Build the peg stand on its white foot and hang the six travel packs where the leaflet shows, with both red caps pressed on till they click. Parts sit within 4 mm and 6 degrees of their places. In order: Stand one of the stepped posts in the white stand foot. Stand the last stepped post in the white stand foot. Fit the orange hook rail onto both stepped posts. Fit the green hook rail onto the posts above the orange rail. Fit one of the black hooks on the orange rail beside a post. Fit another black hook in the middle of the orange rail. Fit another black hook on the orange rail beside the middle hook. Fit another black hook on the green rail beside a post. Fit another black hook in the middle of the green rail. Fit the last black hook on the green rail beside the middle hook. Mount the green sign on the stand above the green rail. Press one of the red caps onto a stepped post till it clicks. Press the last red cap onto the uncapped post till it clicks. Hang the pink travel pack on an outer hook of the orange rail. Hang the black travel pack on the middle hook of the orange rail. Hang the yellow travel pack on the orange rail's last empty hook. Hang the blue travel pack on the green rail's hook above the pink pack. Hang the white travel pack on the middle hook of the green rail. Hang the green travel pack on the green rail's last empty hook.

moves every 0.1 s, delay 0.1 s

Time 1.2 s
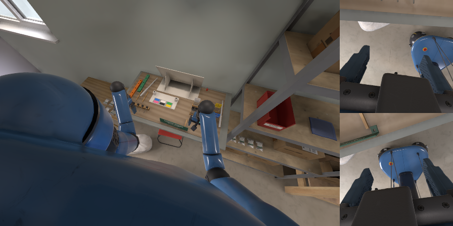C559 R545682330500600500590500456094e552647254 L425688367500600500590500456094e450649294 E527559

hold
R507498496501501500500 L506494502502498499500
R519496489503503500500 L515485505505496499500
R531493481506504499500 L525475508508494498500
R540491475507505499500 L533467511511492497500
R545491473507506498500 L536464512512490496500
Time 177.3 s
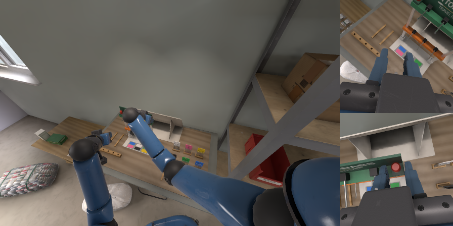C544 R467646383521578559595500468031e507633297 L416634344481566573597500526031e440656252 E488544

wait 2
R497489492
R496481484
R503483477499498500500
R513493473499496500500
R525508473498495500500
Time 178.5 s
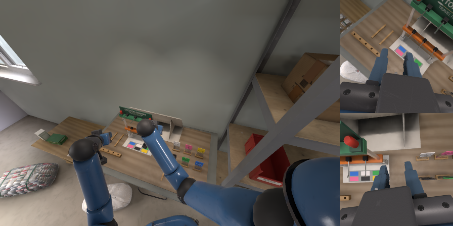C544 R485650363512581557598499481031e522649283 L416634344481566573597500526031e440656252 E488544

R537526476498493500500
R538526476498493500500
R538526476497493500500
R537525477497494500500
R537525477497494500500
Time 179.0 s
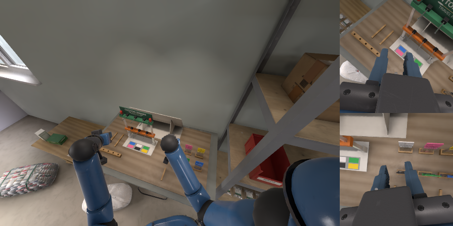C544 R505664351504584555600499494031e543658264 L416634344481566573597500526031e440656252 E488544

R536526477497493500500
R537526476498493500500
R537525476498493500500
R536525477498494500500
R534524478498494500500
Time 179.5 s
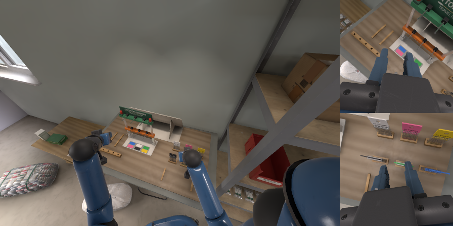C544 R526678338497586551600499508031e557658240 L416634344481566573597500526031e440656252 E488544

R528519482498495500500
R520513487498496499500
R511507493499498499500
hold
hold
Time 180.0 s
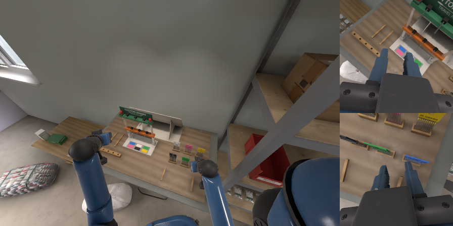C544 R539687330493588548599500516031e556655225 L416634344481566573597500526031e440656252 E488544

R500500500
B499500499
B494498490
B484494473
B473491456
B466489446
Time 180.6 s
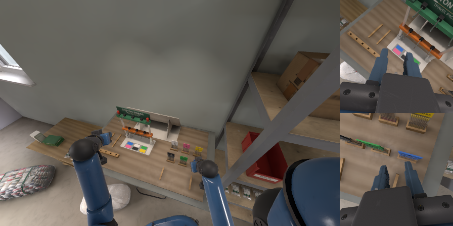C544 R540687329493588547599499516031e558655224 L416634344481566573597499526031e442656250 E488544

B464488442
B467489447
B474492458
B485495475
hold
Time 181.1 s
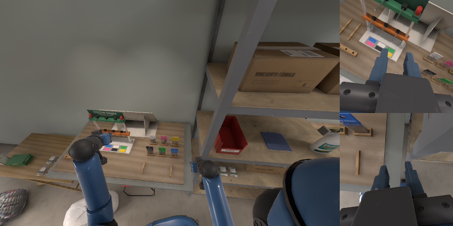C544 R538687330492587548599500516031e554655227 L415633345480565573597500526031e438656253 E488544

hold
hold
hold
hold
hold
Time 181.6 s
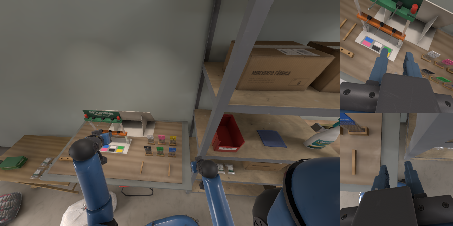C544 R539687329493588547599499516031e557655224 L416634344481566573597500526031e441656251 E488544

hold
hold
hold
hold
L510508504500501500503
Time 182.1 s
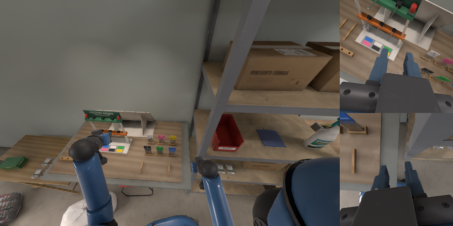C544 R539687330493588547599499516031e556655225 L416634344481566573597500526031e441656252 E488544

L521516508500503500507
L530524513501504500500
L535529516501505500506
L537532517500505500500
L538533517500505500505
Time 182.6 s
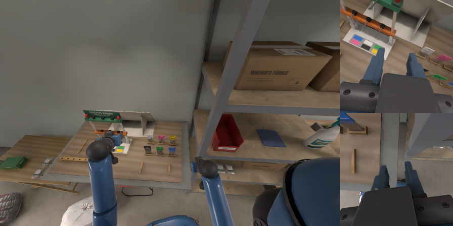C544 R539687330493588548599499516031e556655226 L427644350485566574598500520043e444658247 E488544

L538533518501506500500
L538532517501506500504
L538532517501505500500
L539532517500505500505
L538532518500506500500
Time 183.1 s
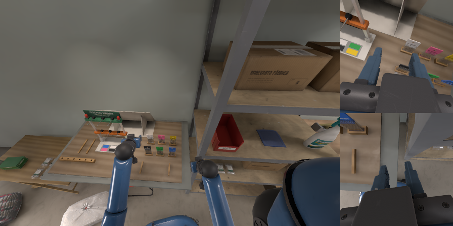C544 R539687330493588547599499516031e556655225 L448662360492565575599500511052e447658243 E488544

L537532518501506499504
L538532517501506499500
L538531517501505500505
L537531517500505500500
L536530516500505500500
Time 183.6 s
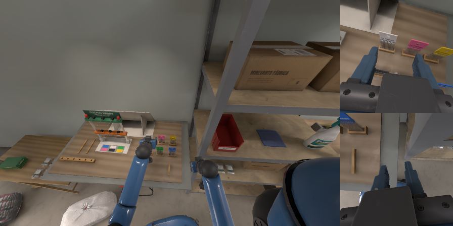C544 R539687330493588547599499516031e556655225 L469680369499565576600500501066e451657248 E488544

L529524514501505500500
L522517510
L511509505500502499500
L504502501500501499503
hold
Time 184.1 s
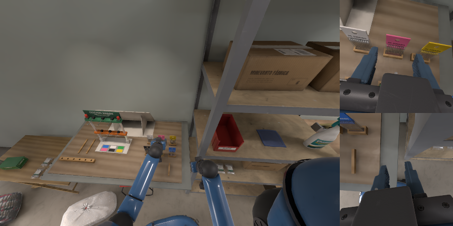C544 R539687330493588547599499516031e556655225 L483692376505564576600500494066e455655255 E488544

hold
hold
hold
hold
hold
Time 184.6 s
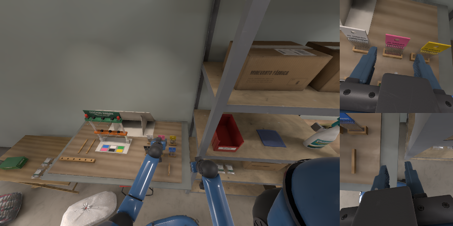C544 R539687330493588547599499516031e556655225 L483692376505564577600500494069e455655255 E488544

hold
hold
hold
L500499500
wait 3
L500509510
L501517520
L501520524
L501520523
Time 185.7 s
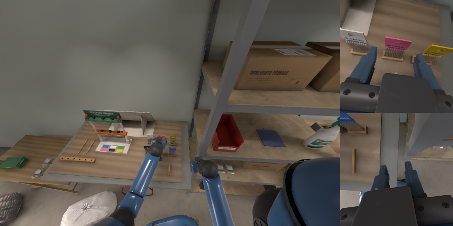C544 R539687330493588548599499516031e556655226 L483695380505564577600500494069e456654259 E488544

L501515519
L501510513
L501505506
hold
hold
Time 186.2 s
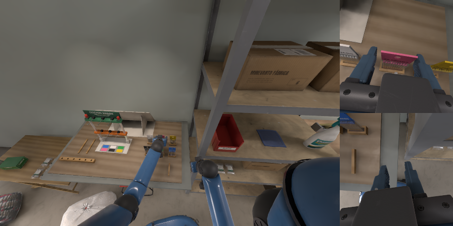C544 R539687330493588547599499516031e556655225 L483703389505564576600500494069e458650268 E488544

L500500500500500500460
L500500500500500500460
L500499500500500500460
hold
L500500500500500500460
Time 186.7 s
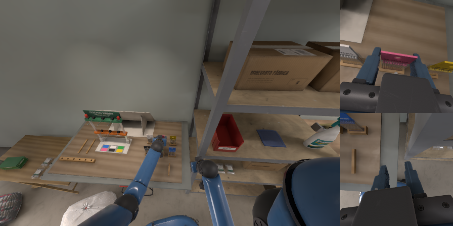C544 R539687330493588547599499516031e556655225 L484703389505564577600500494050e458650269 E488544

L500500500500500500490
L500500500500500500490
L500500500500500500490
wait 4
L500488500
L499475499
L498468497
